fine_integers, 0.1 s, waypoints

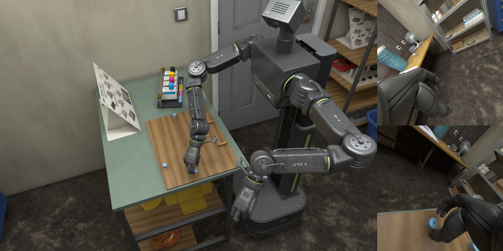R 518 118 51, 0 0 -100, 71 70 0, 35, tips 13 15 104, 19 63 106, 5 63 105, -8 33 56, -18 33 50. L 471 488 230, 0 0 -100, -82 -57 0, 39, tips 13 -13 105, 20 -65 106, 6 -65 105, -9 -34 56, -18 -33 50. Base. Camera 733 930 1127, -18 -70 -69, -95 31 -7
51795,11837,5062,-12094,-28990,39,3518,1278,1539,10435,1948,6332,10562,543,6302,10549,-801,3340,5559,-1793,3268,4973,47149,48801,23023,-27793,14607,7,3920,1313,-1331,10456,1977,-6505,10581,570,-6517,10525,-866,-3351,5582,-1763,-3309,4992,0,0,0

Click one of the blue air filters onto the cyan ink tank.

51685,11843,3641,-12298,-28919,24,2368,1283,2041,10436,1948,5575,10563,542,5572,10551,-810,3364,5443,-1777,3269,4948,47165,48716,23055,-27830,14657,15,3948,1315,-1338,10457,1979,-6491,10580,578,-6589,10537,-872,-3343,5573,-1755,-3328,4822,-12,38,6
